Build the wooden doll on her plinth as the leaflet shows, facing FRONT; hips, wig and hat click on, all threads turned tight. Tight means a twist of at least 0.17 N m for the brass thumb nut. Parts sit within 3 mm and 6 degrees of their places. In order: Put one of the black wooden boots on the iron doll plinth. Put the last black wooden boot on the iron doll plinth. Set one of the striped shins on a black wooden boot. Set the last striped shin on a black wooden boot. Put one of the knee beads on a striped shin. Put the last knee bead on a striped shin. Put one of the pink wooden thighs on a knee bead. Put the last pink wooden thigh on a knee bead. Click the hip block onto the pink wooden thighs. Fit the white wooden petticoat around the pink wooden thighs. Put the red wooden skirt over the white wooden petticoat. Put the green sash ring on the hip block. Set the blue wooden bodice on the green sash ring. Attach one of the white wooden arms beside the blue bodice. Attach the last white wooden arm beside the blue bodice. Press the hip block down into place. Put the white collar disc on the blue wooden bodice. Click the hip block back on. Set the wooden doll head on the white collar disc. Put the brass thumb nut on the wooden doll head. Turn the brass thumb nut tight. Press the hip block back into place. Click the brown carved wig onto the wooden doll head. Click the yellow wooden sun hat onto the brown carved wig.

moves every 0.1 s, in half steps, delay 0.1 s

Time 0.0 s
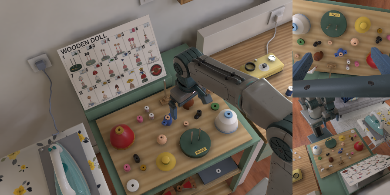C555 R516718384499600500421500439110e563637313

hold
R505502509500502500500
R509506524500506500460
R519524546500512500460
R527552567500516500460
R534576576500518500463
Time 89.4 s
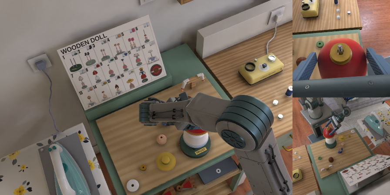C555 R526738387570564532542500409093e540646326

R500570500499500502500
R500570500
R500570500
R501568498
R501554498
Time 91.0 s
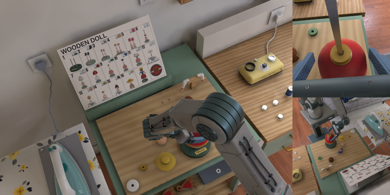C555 R526762387569564532542500409102e529655336

R498466499
R498436499
R500410500
R502392501
R503384503
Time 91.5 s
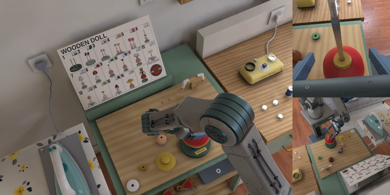C555 R526751387569565532542500409102e534650331

R509392515499506502500
R521410536498512505500
R537442560495520511460
R550476579494526515460
R555512588495530517467
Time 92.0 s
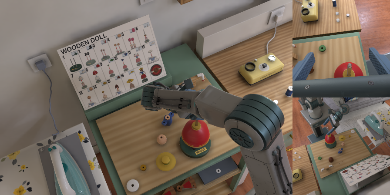C555 R530727393568568526536500407090e545644326

R555540588496530518500
R551558582496528518500
R546570575497524516500
R542580569500522515500
R538590563501520513500
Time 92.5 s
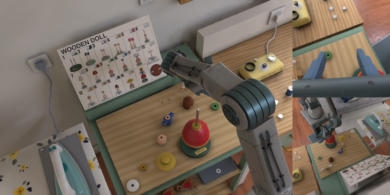C555 R543736414561579506511499401057e545651342

R532596556501518513500
R528602550501516512500
R524606539502514510500
R519610530500510509500
R515610524501508507500
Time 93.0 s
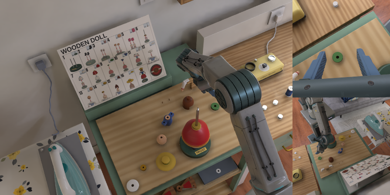C555 R551761428553585498495500400057e545664360

R510610517
R506596511501502503500
R502574505
R501544503
R501520498
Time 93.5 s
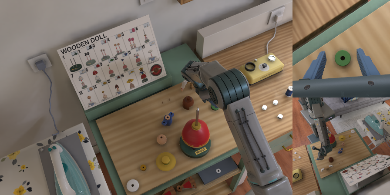C555 R553784433550586495491500400057e543678372

hold
hold
hold
R500514500500502500500
R502530501
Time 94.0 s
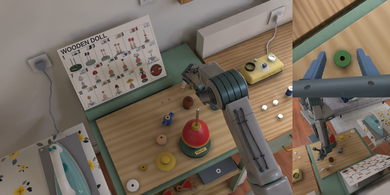C555 R554788432550587496492500400057e542679372

R503540499
R503534499
R501520498
hold
hold
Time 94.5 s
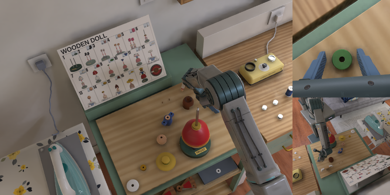C555 R554796432550587495491500400057e541684375

R500500500500500500477
hold
hold
hold
R500496500
R498476499500500500496
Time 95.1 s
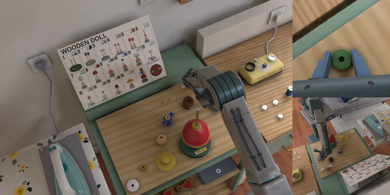C555 R554796432550587495491500400038e541684375

R499450497
R497418492
R494398484
R488386477
R486386468
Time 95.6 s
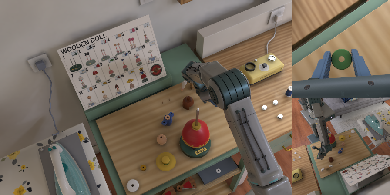C555 R553784431550587496491500400038e543674369

R485388460
R484390453
R479394449
R475396443
R473402438
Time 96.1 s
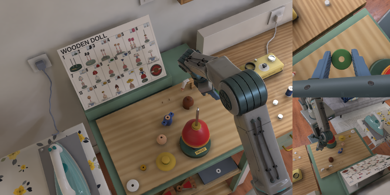C555 R549753421550587496491501400038e547657353

R472404435
R472408431
R471410428
R471416423
R468426424
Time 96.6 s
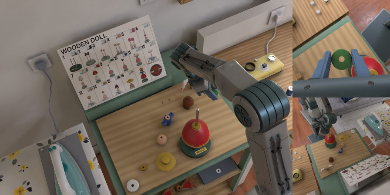C555 R542729404550587496491500400038e552645335

R472448435
R480470452
R490492474
R494504489
hold
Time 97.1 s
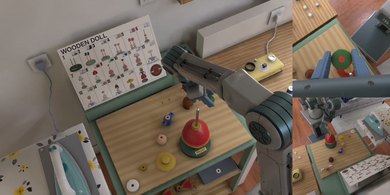C555 R536718390550587496491500400038e556641324

R498504499
hold
hold
R479502493
R457504488
R451516487
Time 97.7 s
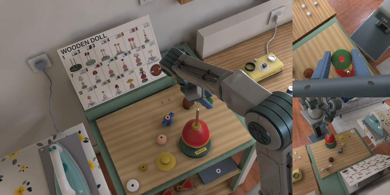C555 R534719388550587495491500400038e555641324

R463526490
R481528494
R493524497
R500520500
R502520501
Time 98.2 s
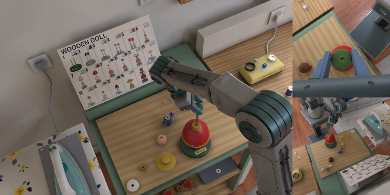C555 R527725386550587495491500400038e551643327

R502522501
R500528500
R500542500
R500558500
R501568498
